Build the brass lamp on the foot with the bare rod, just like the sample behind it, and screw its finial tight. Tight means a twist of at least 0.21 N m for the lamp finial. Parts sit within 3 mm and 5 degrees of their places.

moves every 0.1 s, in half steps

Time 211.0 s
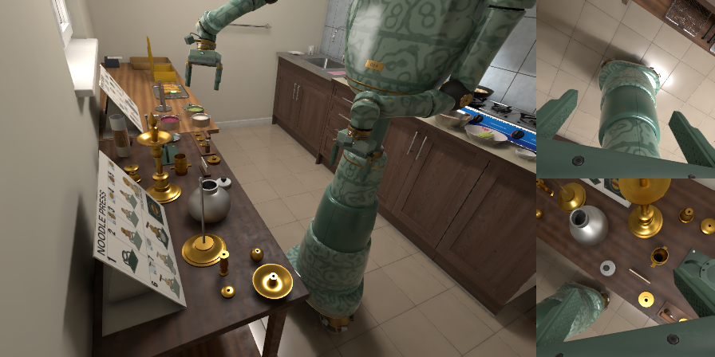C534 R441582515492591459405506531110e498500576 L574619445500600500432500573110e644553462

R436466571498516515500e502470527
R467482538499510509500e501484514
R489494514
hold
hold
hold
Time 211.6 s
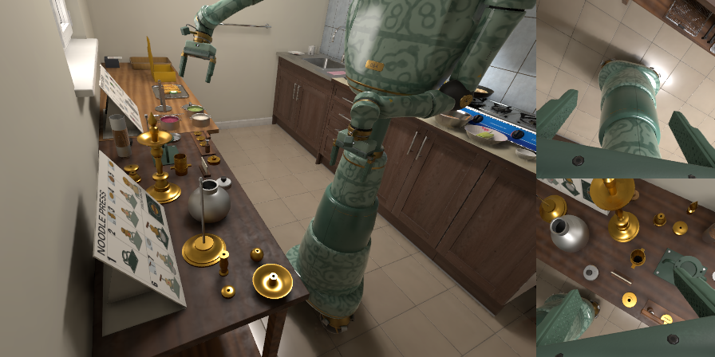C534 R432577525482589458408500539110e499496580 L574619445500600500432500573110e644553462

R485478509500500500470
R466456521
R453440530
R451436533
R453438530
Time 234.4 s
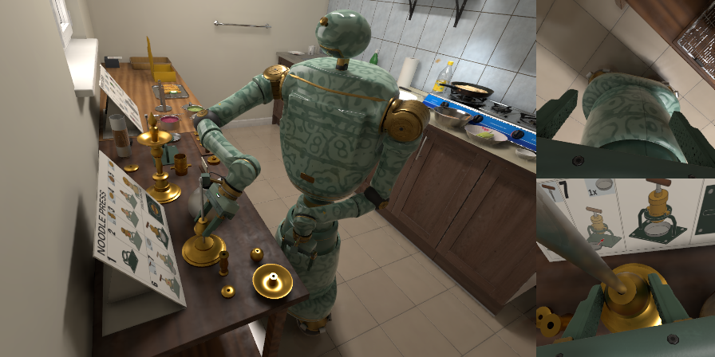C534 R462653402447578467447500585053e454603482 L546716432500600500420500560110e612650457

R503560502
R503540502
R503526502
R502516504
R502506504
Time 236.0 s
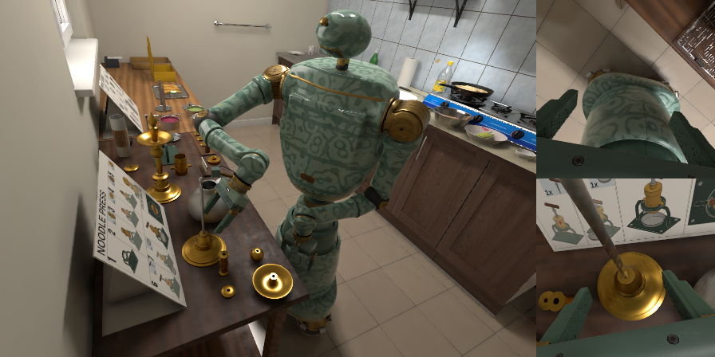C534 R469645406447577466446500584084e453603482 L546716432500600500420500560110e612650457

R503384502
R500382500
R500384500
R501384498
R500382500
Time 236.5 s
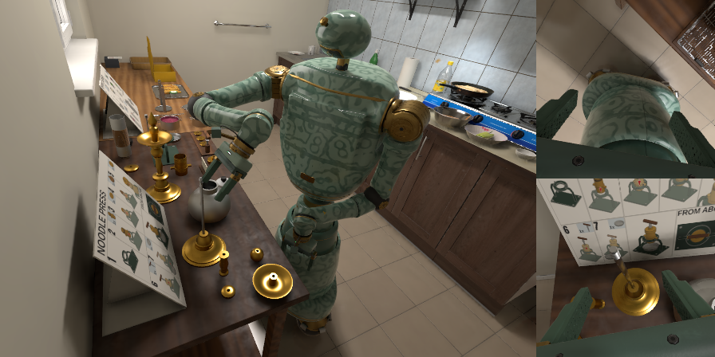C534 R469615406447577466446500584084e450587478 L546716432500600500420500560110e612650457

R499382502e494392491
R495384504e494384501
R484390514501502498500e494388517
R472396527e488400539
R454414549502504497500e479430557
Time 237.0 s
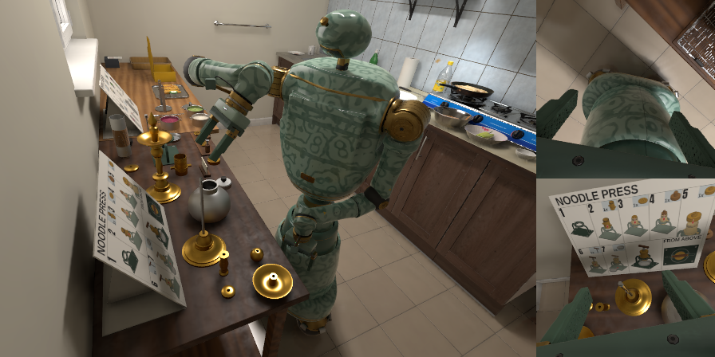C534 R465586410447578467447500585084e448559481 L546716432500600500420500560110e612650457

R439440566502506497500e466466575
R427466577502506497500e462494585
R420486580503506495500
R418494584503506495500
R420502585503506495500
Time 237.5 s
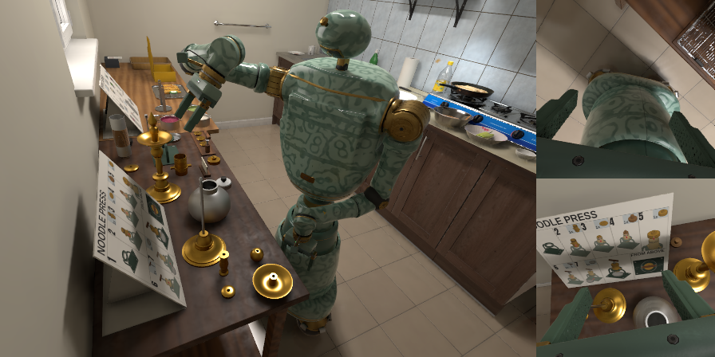C534 R445580431449581470451501587084e438557504 L546716432500600500420500560110e612650457

R421500583502508497500e479526595
R419500582504508498500e486528592
R418500584505508496500e493526587
R420500585503506495500e500524584
R421500583502506497500e505524580
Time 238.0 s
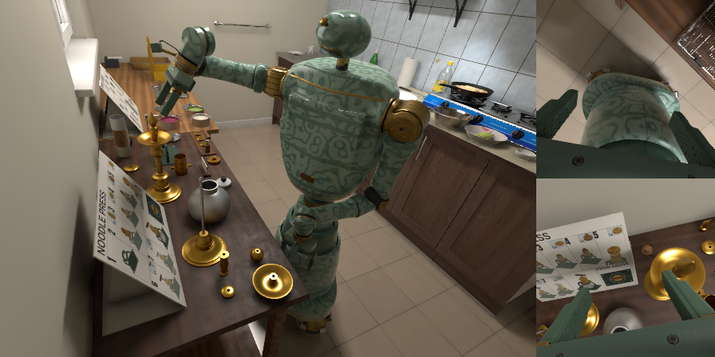C534 R424580452451583475456501590084e435563528 L546716432500600500420500560110e612650457

R421502583502508497500
R421500583502508497500
R421500583502506497500
R421500583502506497500
R421500583503508495500
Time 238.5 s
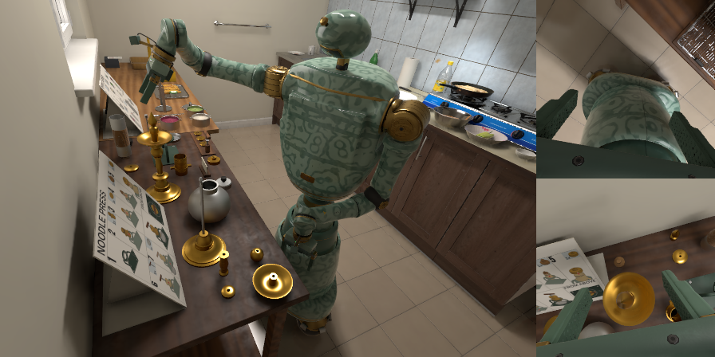C534 R404580472452585478461501592084e439568547 L546716432500600500420500560110e612650457

R422500581503508495500
R422498581504506498500
R421500583504506498500
R421502583502506497500
R424516578502506497500
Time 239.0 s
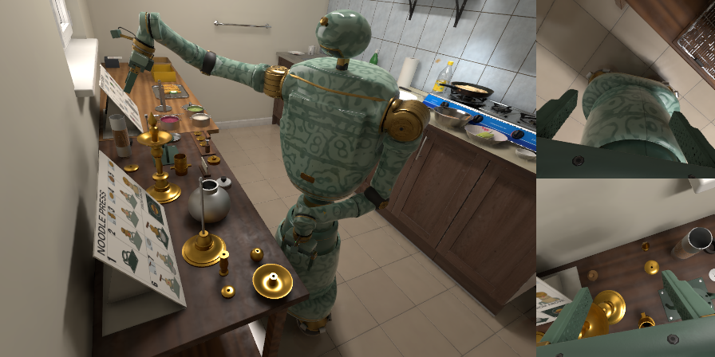C534 R383581493455588483466501594084e442569555 L546716432500600500420500560110e612650457

R428534575502506497500
R441560562501506498500
R456584548
R475600529502502501500
R489608514
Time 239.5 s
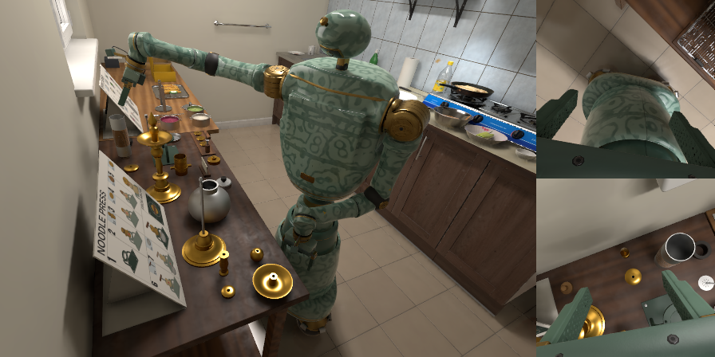C534 R369598508457589486469500595084e445570561 L546716432500600500420500560110e612650457

R498614503
R501616498
R504616498
R505616496498500499500
R505616496
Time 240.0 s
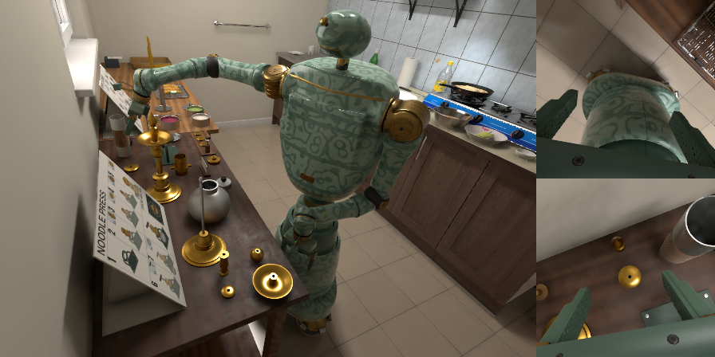C534 R368631509457589486470500595084e446573564 L546716432500600500420500560110e612650457

R504616498
R502616497
R500614496
R495600492
R491580492
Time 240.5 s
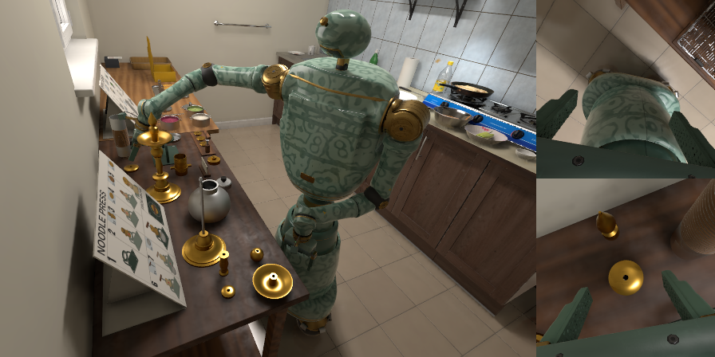C534 R367657508457589486470500595084e443580558 L546716432500600500420500560110e612650457

R494546494
R500518496
hold
hold
hold
hold
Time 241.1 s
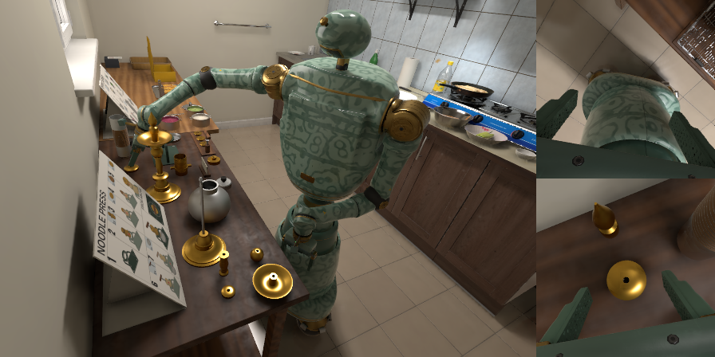C534 R366663508457589486470500595084e442583555 L546716432500600500420500560110e612650457

R501500498
hold
R501500498
hold
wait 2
R494518499
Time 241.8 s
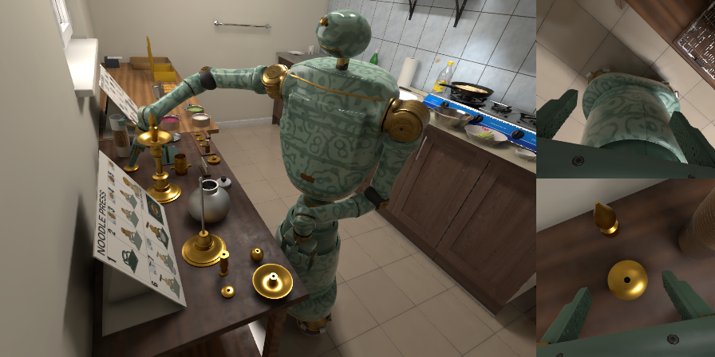C534 R366663507457589486470500595084e442583555 L546716432500600500420500560110e612650457

R486536496
R486538496
R489530498e495514478
R492524498e495510478
R493520496
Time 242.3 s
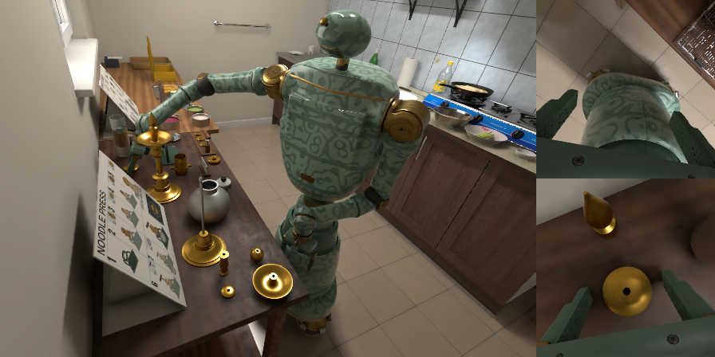C534 R363672506457589486469500595084e441588548 L546716432500600500420500560110e612650457

R496512500
hold
R500500500
R500500500500500500462
hold
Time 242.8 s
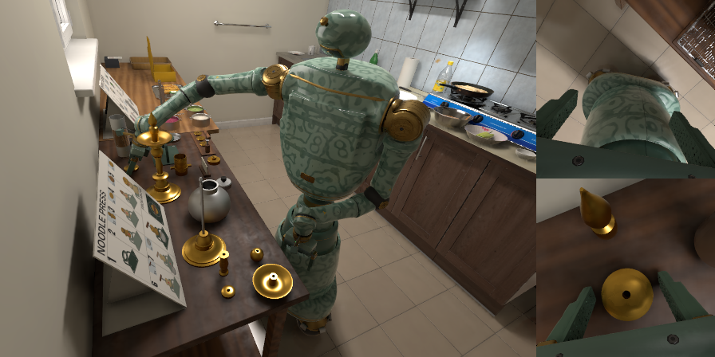C534 R362674506457589486470500595060e440590547 L546716432500600500420500560110e612650457

R502498501
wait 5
R502496501
hold
hold
hold
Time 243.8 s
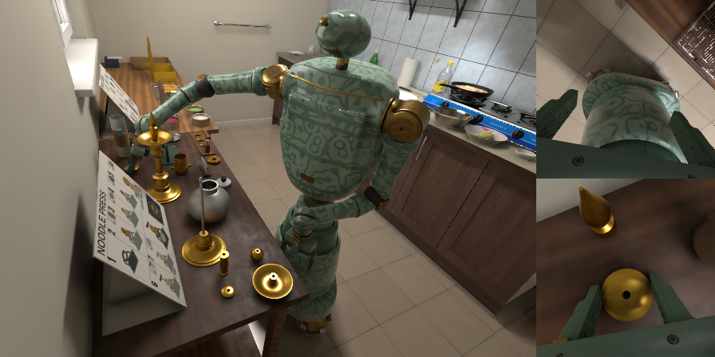C534 R362674506457589486470500595057e441589547 L546716432500600500420500560110e612650457

R500466500
R501434498
R506410494
R512398488500498500500
R514392485500496500500
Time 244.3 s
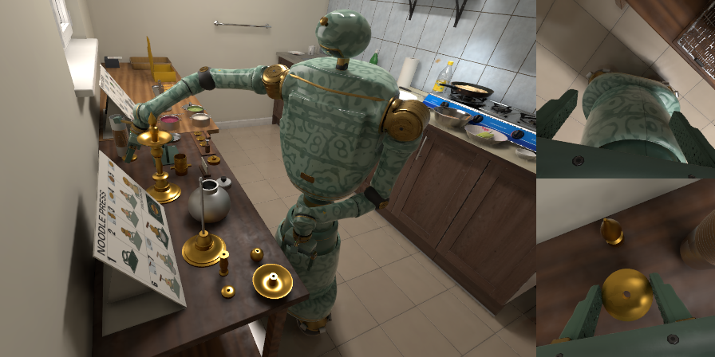C534 R363660506457589486469500595057e442582553 L546716432500600500420500560110e612650457

R516388482500494500500
R517388480500494500500
R516388482500494500500
R516388482500494500500
R516386482500494500500
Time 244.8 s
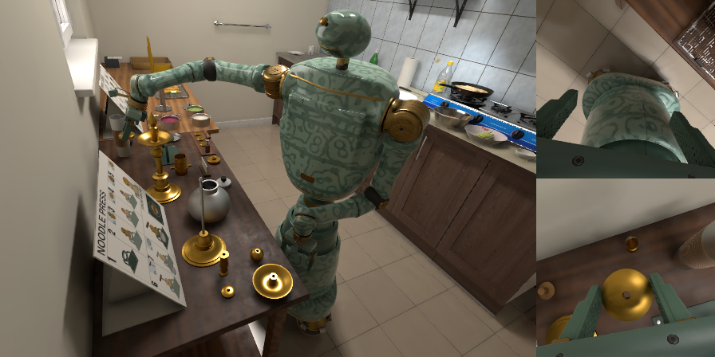C534 R368629501457589484464500593057e444575559 L546716432500600500420500560110e612650457

R516386482500494500500
R517388480
R519390477500496500500
R523392474500494500500
R532398463500492500500
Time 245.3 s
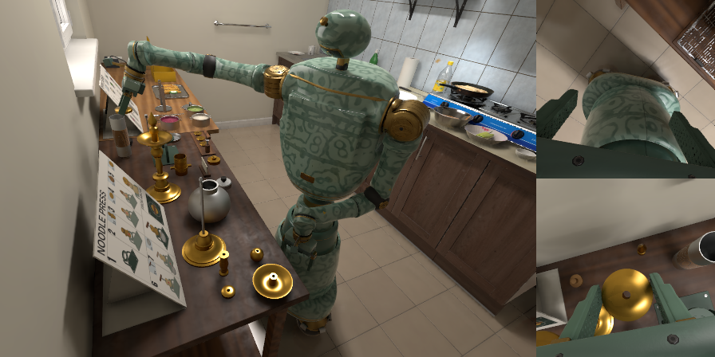C534 R373601496458589482460500592057e443572557 L546716432500600500420500560110e612650457

R544408452500492500500
R557426438500494500500e486484470
R567446429500494500500
R574466421500494500500
R576484418500494500500
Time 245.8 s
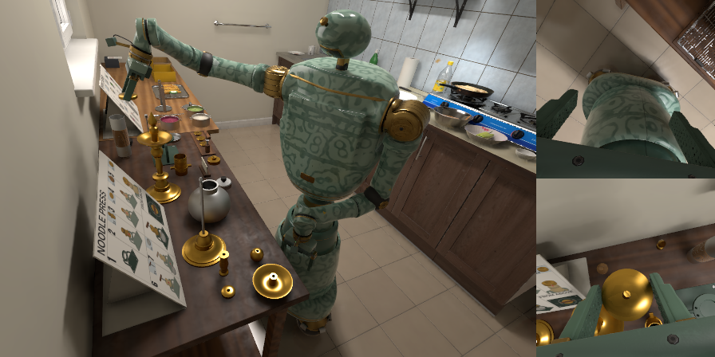C534 R388584480459589480455499589057e439569549 L546716432500600500420500560110e612650457

R577494416500494500500
R579496417498494499500
R581496418498494499500
R581498418500494500500
R579498417500494500500
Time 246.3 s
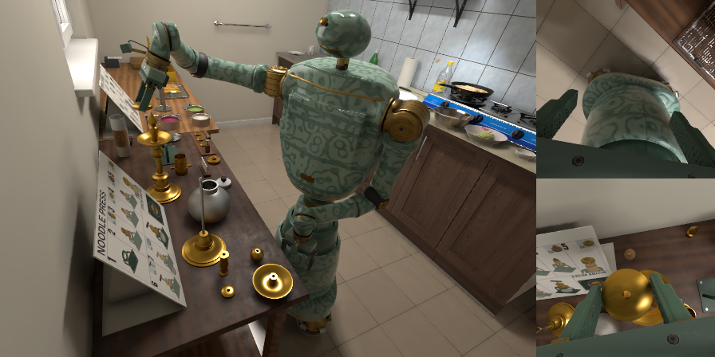C534 R408584459460589478451500587057e436567536 L546716432500600500420500560110e612650457

R578498419500494500500
R578498419500494500500
R578496419498494499500
R578498419498494499500
R577498420500494500500
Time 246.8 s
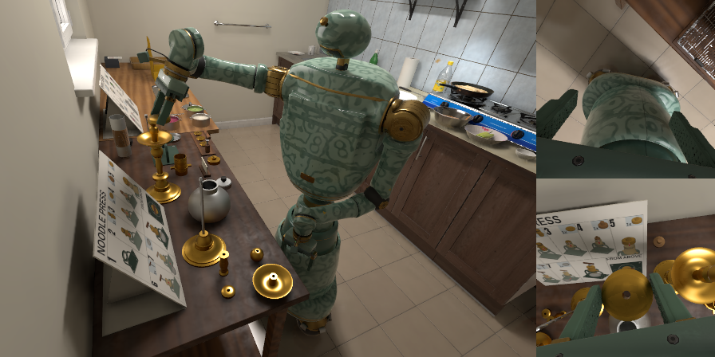C534 R428584437462589476447500585057e435562516 L546716432500600500420500560110e612650457

R577498420500494500500
R577500420497494501500
R577508420497494501500
R576516422500494500500e528502416
R574528426500494500500
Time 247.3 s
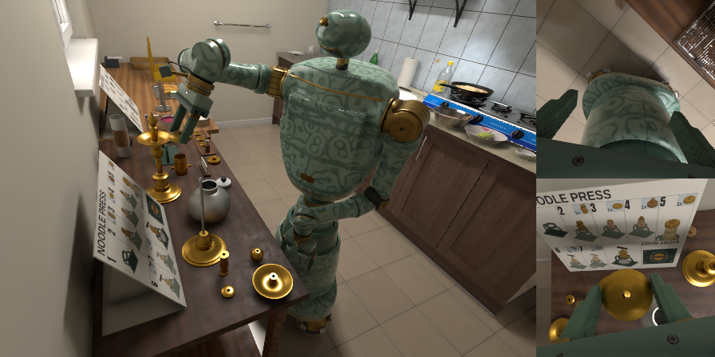C534 R448586416463589474443499582057e441559494 L546716432500600500420500560110e612650457

R570538428498494499500
R561544439498494499500
R547542454
R526526476
R510508492497498501500
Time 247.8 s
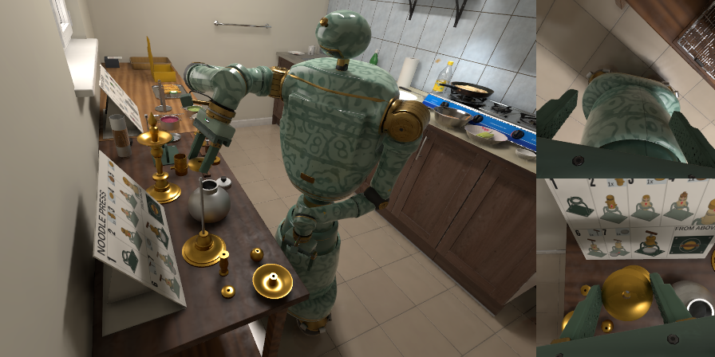C534 R462596402464589473440499580057e449563479 L546716432500600500420500560110e612650457

hold
R498498503
R499500502
R499512502503500499500
R499522502504500498500
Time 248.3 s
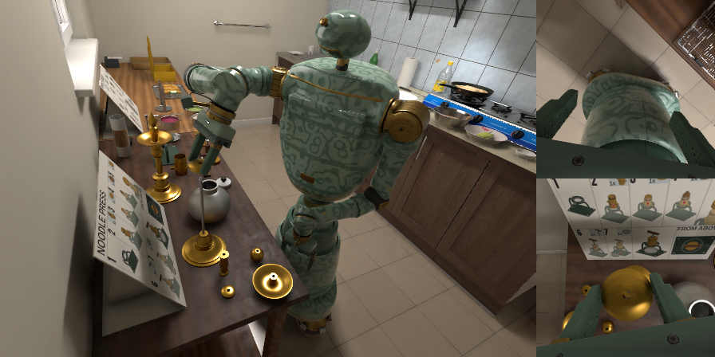C534 R462597402464589473439500579057e448564479 L546716432500600500420500560110e612650457

R499524502
R499520502e498522499
R501516503
R502516501
R502516501
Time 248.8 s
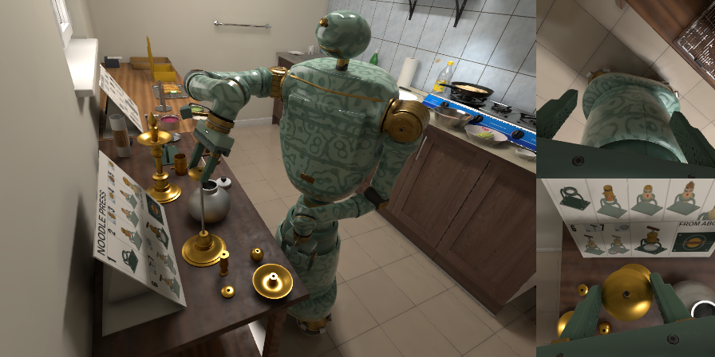C534 R462603402465590473439500579057e448569479 L546716432500600500420500560110e612650457

R502514501
R499508502
hold
hold
R502504501
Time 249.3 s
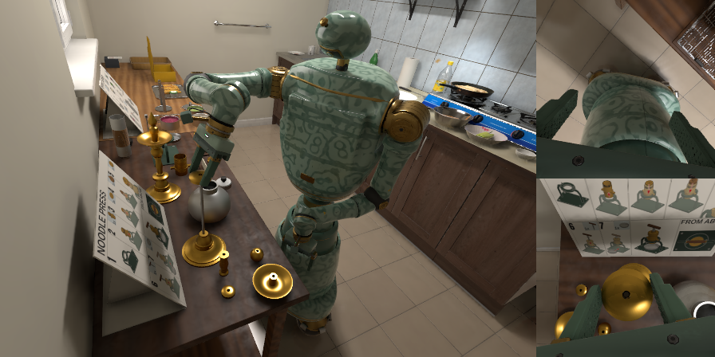C534 R462606402465590473439500579057e448570479 L546716432500600500420500560110e612650457

R502510501
R502514501
R502512501
hold
hold
hold
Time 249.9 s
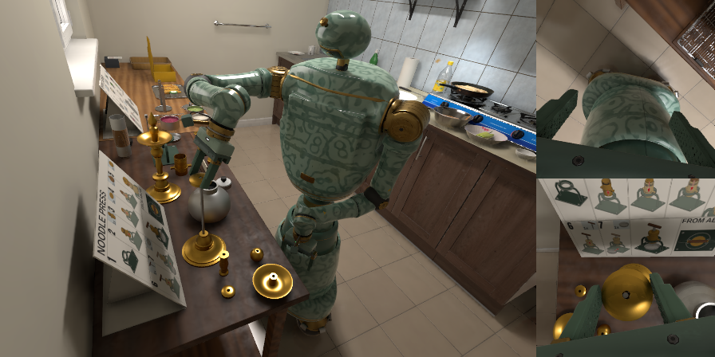C534 R462608402464589473439500579057e447572479 L546716432500600500420500560110e612650457

R502504501
R502500501
R503500499
R503502499
R503504499
R500504500
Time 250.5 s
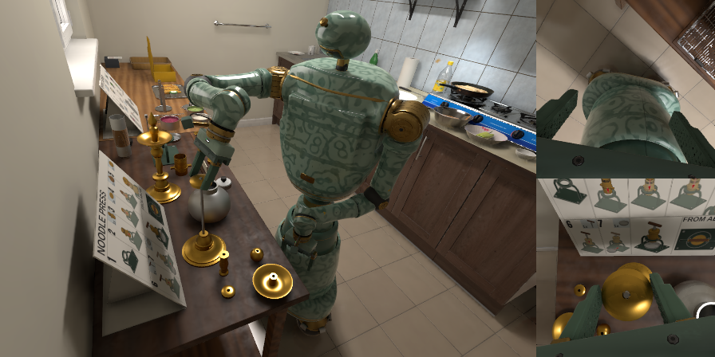C534 R462609401465590474439499579057e448572479 L546716432500600500420500560110e612650457

hold
hold
hold
R502504501492500509508
R502510501485500517500
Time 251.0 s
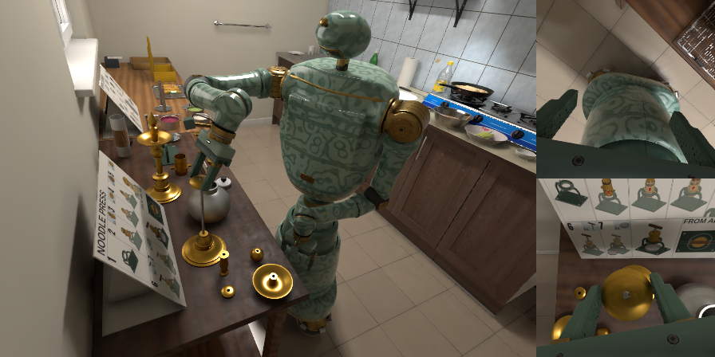C534 R462610402461587470439500579057e447573479 L546716432500600500420500560110e612650457

R502516501483500520500
R502516501486500519500
R502518501486500519508
R502518501487500518500
R502518501496498507500
